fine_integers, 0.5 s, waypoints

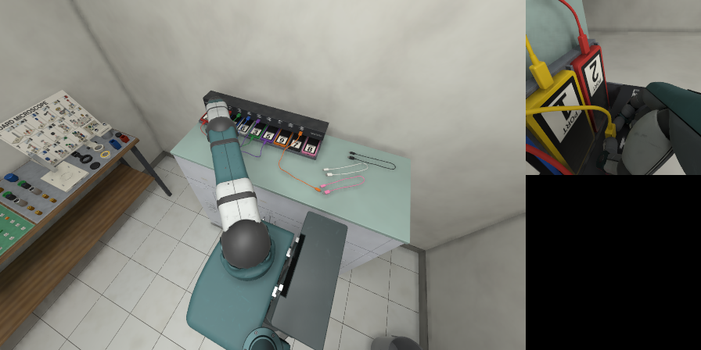R 581 -672 76, -9 -73 -68, 99 -12 0, 4, tips 17 34 105, 18 61 107, 7 45 62. Base. Head -66 55. Camera -30 110 784, 23 -53 -82, -91 -41 0
58142,-67222,7566,18519,16509,-8077,434,1747,3357,10547,1836,6055,10737,661,4527,6227,0,0,0,-11508,9595

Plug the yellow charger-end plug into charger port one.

57820,-67188,7403,18599,16463,-8051,1020,1742,2888,10620,1892,6446,10793,663,4525,6237,7,0,-12,-11504,9595
